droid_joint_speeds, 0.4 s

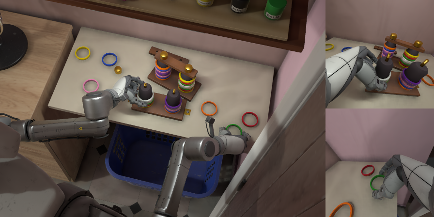R joints 4 13 -8 92 -29 -59 116, 634 -394 16, 68 15 -72, 18 -98 -3, 39, tips 12 11 134, 16 85 136, 7 47 80, -11 44 71. L joints 20 12 -54 98 -19 -63 116, 602 -49 61, 34 -61 -72, -86 -51 3, 39, tips 12 -11 134, 16 -86 135, 7 -47 75, -11 -45 66. Torso joints 861. Base. Camera 13 -385 1287, 41 18 -89, 44 -90 2

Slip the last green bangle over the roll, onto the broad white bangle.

[0.00, 0.00, 0.00, 0.00, 0.00, 0.00, 0.00, 0.65, -0.001, 0.002, -0.001, 0.000, -0.003, 0.000, 0.000, 0.000, -0.004, 0.000, 0.000, -0.003, -0.04, 0.08, 0.04, 0.21, 0.05, -0.11, -0.08, 0.56, -0.003, 0.009, 0.000, 0.000, -0.016, 0.000, 0.000, 0.000, 0.006, 0.000, 0.003, 0.008, 0.000, 0.000, 0.000, 0.000]
